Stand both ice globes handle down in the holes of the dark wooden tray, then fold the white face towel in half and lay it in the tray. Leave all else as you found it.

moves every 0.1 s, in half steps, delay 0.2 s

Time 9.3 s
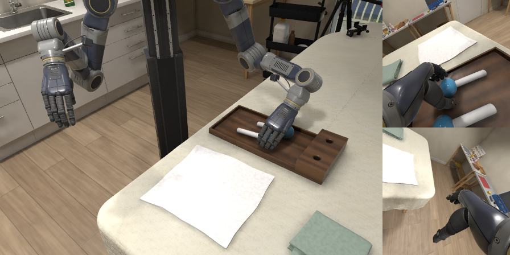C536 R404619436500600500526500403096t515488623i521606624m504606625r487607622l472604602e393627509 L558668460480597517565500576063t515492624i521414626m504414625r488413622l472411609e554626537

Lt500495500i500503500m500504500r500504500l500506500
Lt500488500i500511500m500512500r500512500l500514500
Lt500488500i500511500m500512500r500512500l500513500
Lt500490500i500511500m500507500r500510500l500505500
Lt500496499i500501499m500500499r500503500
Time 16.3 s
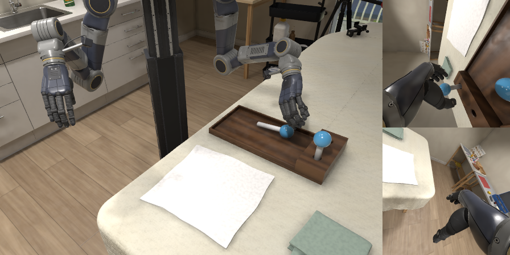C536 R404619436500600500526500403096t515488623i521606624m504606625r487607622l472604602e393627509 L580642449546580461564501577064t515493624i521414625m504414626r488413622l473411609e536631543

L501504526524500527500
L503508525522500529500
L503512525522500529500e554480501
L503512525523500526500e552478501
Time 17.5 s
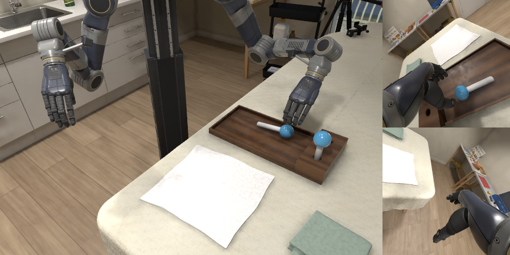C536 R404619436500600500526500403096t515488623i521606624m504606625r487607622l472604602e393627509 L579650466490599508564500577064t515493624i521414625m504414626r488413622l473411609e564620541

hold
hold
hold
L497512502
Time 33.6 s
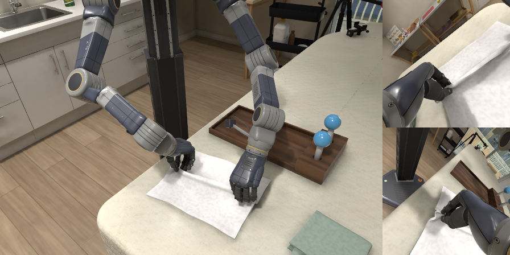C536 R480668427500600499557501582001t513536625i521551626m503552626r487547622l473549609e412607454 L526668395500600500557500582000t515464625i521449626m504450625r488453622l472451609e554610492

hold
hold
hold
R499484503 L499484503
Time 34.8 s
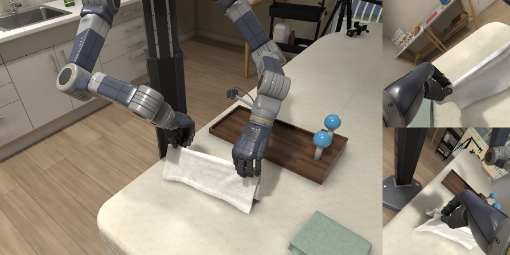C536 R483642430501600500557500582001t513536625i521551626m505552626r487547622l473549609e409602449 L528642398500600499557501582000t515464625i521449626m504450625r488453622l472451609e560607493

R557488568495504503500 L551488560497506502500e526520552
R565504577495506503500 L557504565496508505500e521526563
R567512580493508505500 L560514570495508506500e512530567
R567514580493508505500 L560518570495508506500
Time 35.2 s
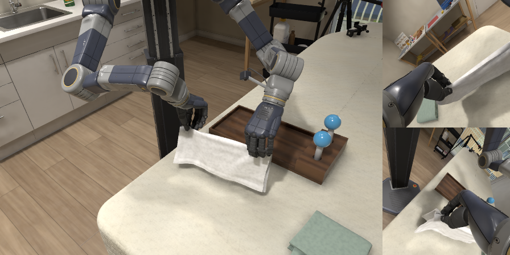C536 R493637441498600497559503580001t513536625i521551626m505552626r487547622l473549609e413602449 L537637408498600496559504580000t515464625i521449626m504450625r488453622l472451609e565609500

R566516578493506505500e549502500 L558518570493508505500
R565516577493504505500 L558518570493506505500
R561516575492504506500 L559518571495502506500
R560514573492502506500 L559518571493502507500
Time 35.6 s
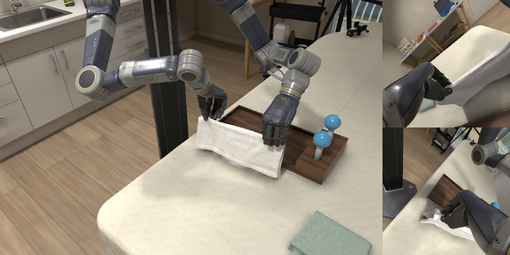C536 R510641460493599492563511577001t513536625i521551626m505552626r487547622l473549609e425604450 L552641425493599491563511576000t515464625i521449626m504450625r488453622l472451609e565618519

R559514571493500505500 L557518572493502507500
R556516571493500505500 L557518572495500506500
R555516569492500506500 L556518571495500506500
R554520567492500506500e571484514 L552520569495500506500
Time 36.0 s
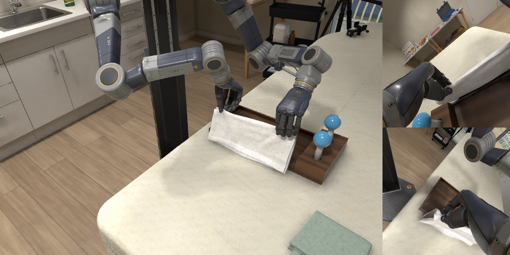C536 R521644474488599488563517575001t513536625i521551626m505552626r487547622l473549609e436604451 L564644438489598486563518575000t515464625i521448626m504450625r488453622l472451609e561622529

R550524562492500503500e565486521 L550526565493500505500
R544532553494500502500e554494526 L543534555493502505500
R535540547495500503500 L536542545496502505500
R530548540497500502500 L532548539498500504500
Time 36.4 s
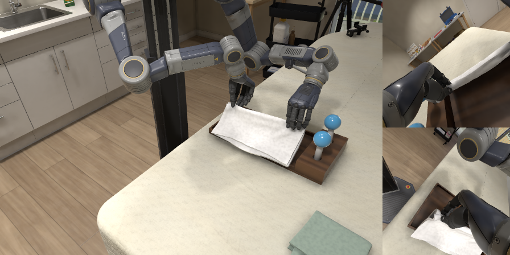C536 R533649488484597482563524574001t513536625i521551626m505552626r487547622l473549609e452601455 L576650452485597480562525574000t515464625i521448626m504450625r488453622l472451609e557625537

R528550537497500502500 L528548537497500502500e500500514
R525548533 L524548535
R524544532497500499500 L524544532498500501500
R519540528 L521538527
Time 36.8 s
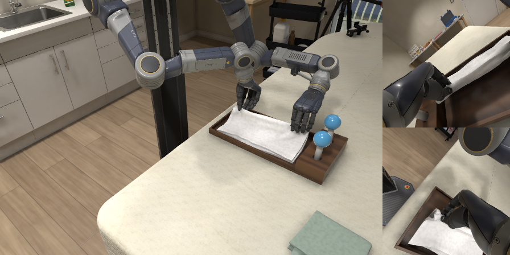C536 R541661498481596479562528574001t513535625i521550626m505552626r487547622l473549609e463601464 L583662462482596478562529573000t515464625i521448626m504450626r488453622l472451609e556626541

R513534523 L516532523
R509524516 L511524516
R505514511 L505514511
R502506506 L501506504
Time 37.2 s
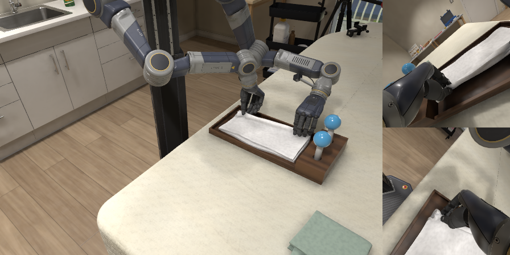C536 R545669502481596478562529573001t513535625i521550626m505552626r487547622l473549609e468603469 L588669467481596477562530573000t515464625i521448626m504450626r488453622l472451609e556625541

hold
L498498501
hold
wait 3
L496496501
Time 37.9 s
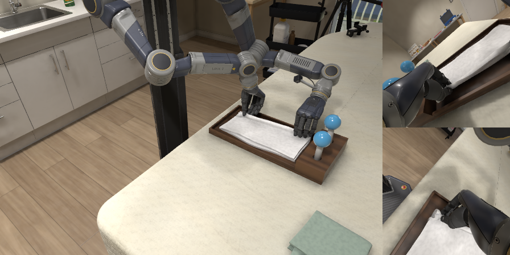C536 R545670503482596478562528573001t513535625i521550626m505551626r487547622l473549609e468603470 L588670467481596478562529573000t515464625i521448626m504450626r488453622l472451609e557625541

hold
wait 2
R498496501t505530487i499486494m499493496r500502500l499501500 L498496501t503471487i498516493m500506496r500498500l500498500
R498494501t503515494i500498498m499502498r500507500l499508501 L498494501t501486494i499504497m500497498r499490501l499493501
R498492501t502496499i501512501m499509498r499517501l499515501 L498492501t500505499i501490500m500487500r499482500l499483501
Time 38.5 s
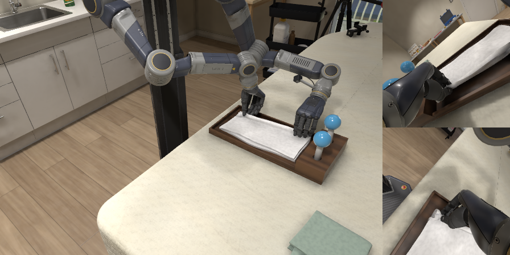C536 R545670503482596478562528573001t513535625i520550625m505552626r487547622l473549609e468603470 L588670467481596478562529573000t515463625i520448626m504450625r488453622l472451609e556625541

R497490502t502489500i501516500m500513500r500515500l500517500 L497490502t501512500i502486500m501489500r500485500l500481500
R497488502t502487500i500516499m500514500r501508499l501510499 L497488502t500515501i501485500m500486501r501493499l501488499
R498490501i500509499m500509500r501507500l501506499 L497490502t500509501i500491499m500492500r501494500l501493499
R498492501t500498500i500503500l500504499 L498492501t500503500i500498499r500495500
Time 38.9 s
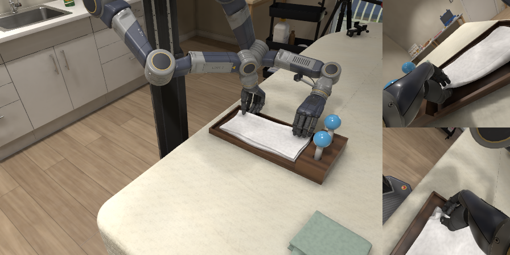C536 R545668503482596479562528573023t515527624i521566626m504565625r487563621l472566610e468602470 L588668467481596477562529573022t515472624i521434626m504436625r487436622l472432610e556625541

R498494501i500499500 L498494501r500496500
R497496499m500499500l500502500 Lt500499500
hold
hold
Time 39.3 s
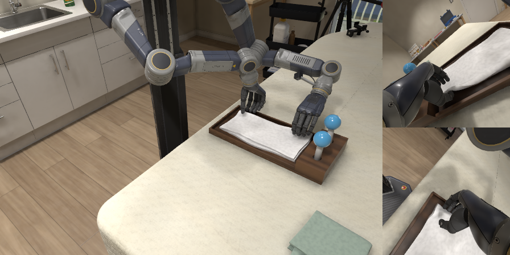C536 R546667503482596478562528573029t515525624i521569625m504569625r488568622l472570609e468602469 L588667467481596478562529573029t515475624i521431625m504431625r488431622l472429609e556625541

hold
hold
R497488502 L498486501
R497472502 L497472502
R494454499e503480483 L499452506
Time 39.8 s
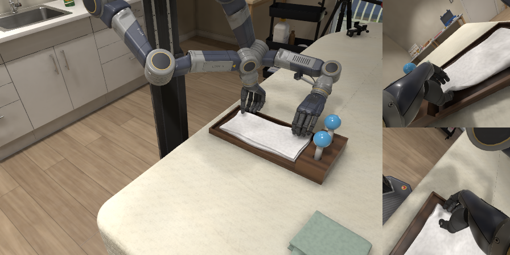C536 R545666503481596478562528573028t515525624i521568625m504568625r488568622l472571609e468602469 L588666467481596478562529573028t515475624i521432625m504431625r488431622l472429609e556625542

R487440495 L502438513
R472432488 L509430530
R455432477 L515430546e514492520
R445434470 L519434560e515488526
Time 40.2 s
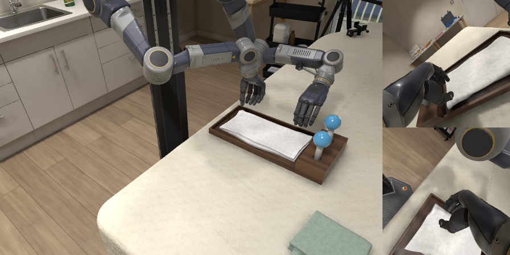C536 R543654501482596478562528573028t515525624i521568625m504568625r488568622l472571609e466599464 L589654470481596477562529573028t515475624i521432625m504431625r488431622l472429609e557624543

R440442469 L520442564
R450456474 L515456550
R467472484 L508472533
R484486491 L504484517
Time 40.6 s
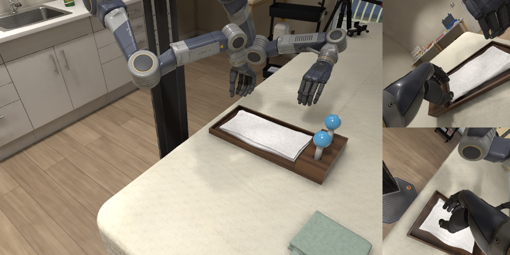C536 R532642495482596478562528573028t515525624i521568625m504568625r488568622l472571609e458598457 L593643482482596477562529573028t515475624i521432625m504431625r488431622l472429609e559623547

R494496499 L502494506
hold
hold
hold
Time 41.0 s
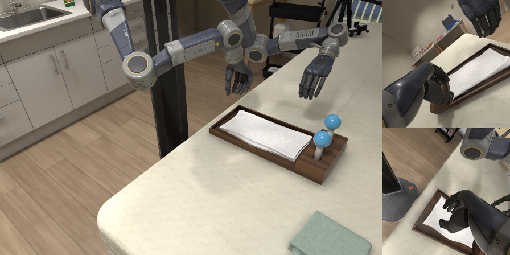C536 R530640494482596479562528573028t515525624i521568625m504568625r488568622l472571609e455598455 L594640485481596477561529573028t515475624i521432625m504431625r488431622l472429609e560622548

hold
L496500501
R496498501
hold
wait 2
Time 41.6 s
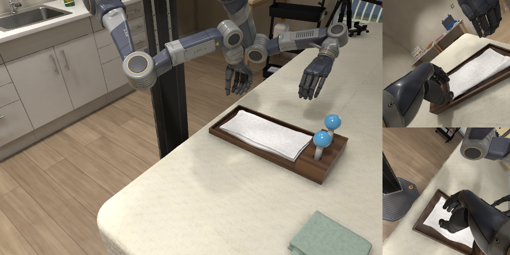C536 R529639494481596478562528573028t515525624i521568625m504568625r488568622l472571609e455598455 L594640484481596478562529573028t515475624i521432625m504431625r488431622l472429609e560622548

hold
hold
hold
hold
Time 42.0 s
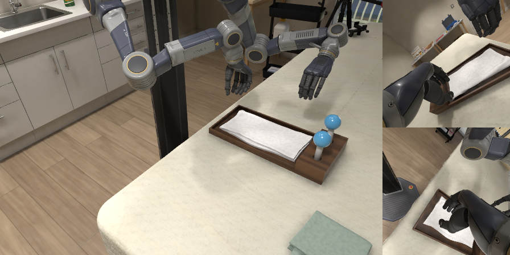C536 R529639494481596479562528573028t515525624i521568625m504568625r488568622l472571609e455598455 L594640484481596478562529573028t515475624i521432625m504431625r488431622l472429609e560622548

hold
hold
hold
hold
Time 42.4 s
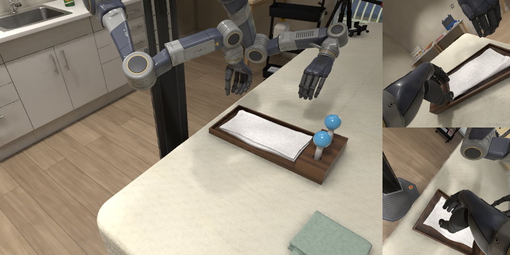C536 R529639494481596479562528573028t515525624i521568625m504568625r488568622l472571609e455598455 L594640484481596478562529573028t515475624i521432625m504431625r488431622l472429609e560622548

done
